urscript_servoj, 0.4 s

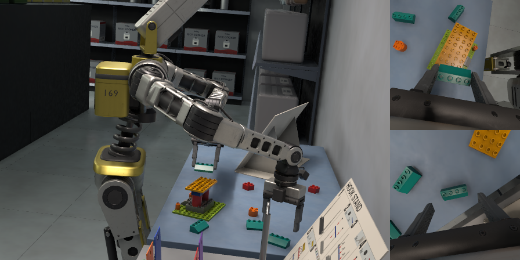R joints 74 61 -94 84 -96 71 -28, 461 -379 69, 0 0 -100, 79 -61 0, 88. L joints 70 21 -93 123 -111 62 0, 255 -74 137, -10 -48 -87, -98 21 0, 62. Torso joints 465. Base. Camera 90 -1806 675, 7 97 -23, 100 -5 7
servoj([1.2944, 1.0675, -1.6489, 1.4701, -1.6753, 1.2373, -0.4888]) # right
rq_move(52) # right
servoj([1.2184, 0.3748, -1.6299, 2.1444, -1.9443, 1.0737, -0.0068]) # left
rq_move(111) # left
set_torso([0.465])
set_base([0.000, 0.000, 0.0000])

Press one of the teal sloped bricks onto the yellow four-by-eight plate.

servoj([1.2332, 0.0393, -1.6156, 1.8790, -1.8200, 1.1026, -0.1749]) # left
rq_move(133) # left
set_base([0.000, 0.000, -0.0004])
